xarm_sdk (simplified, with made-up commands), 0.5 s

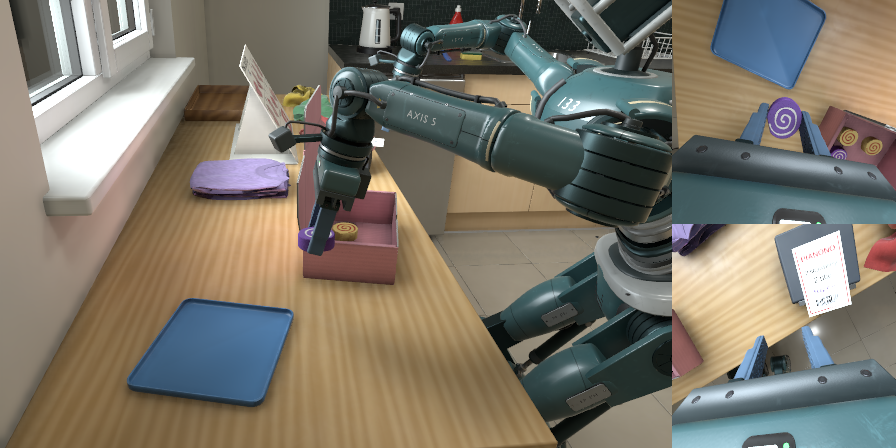R 458 -277 151, 24 0 -97, -1 -100 0, 50. L 483 376 151, 24 6 -97, 28 -96 1, 43. Base. Camera 332 1013 488, 17 -88 -43, -98 -21 4
right.set_servo_cartesian([457.9, -276.6, 151.5, 180.0, -14.1, -0.5])
right.set_gripper_position(383)
left.set_servo_cartesian([483.1, 375.8, 151.0, 179.2, -14.3, 16.4])
left.set_gripper_position(329)
base.move(0.0, 0.0, 0.0)

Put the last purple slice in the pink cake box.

right.set_servo_cartesian([458.1, -276.5, 151.9, 180.0, -14.2, -0.5])
left.set_servo_cartesian([431.8, 242.4, 157.7, 179.0, -13.6, 12.8])
left.set_gripper_position(314)
base.move(-0.1, 0.0, 0.0)
